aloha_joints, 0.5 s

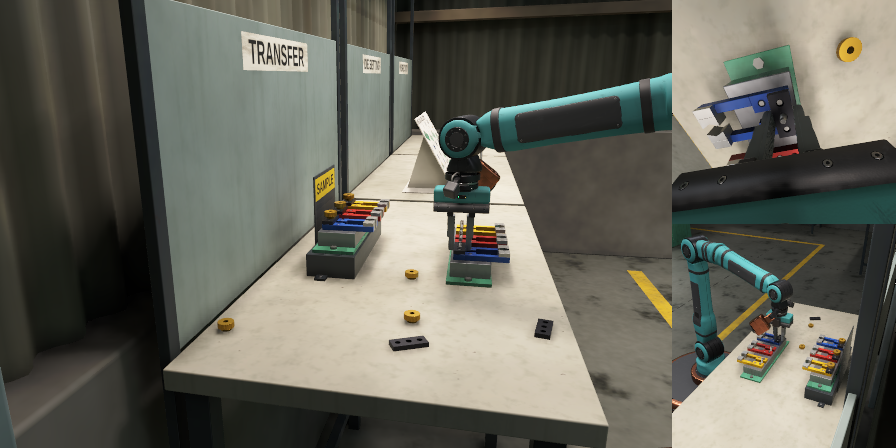R joints 39 -5 106 0 78 72, 485 -341 66, 0 0 -100, 93 -36 0, 24. Base. Camera 869 699 406, -11 -96 -26, -99 12 -2
[0.676, -0.082, 1.854, -0.001, 1.370, 1.260, 0.22, 0.000, 0.000, 0.000]

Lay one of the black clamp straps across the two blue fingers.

[0.676, -0.081, 1.855, 0.000, 1.369, 1.260, 0.34, 0.000, 0.000, 0.000]
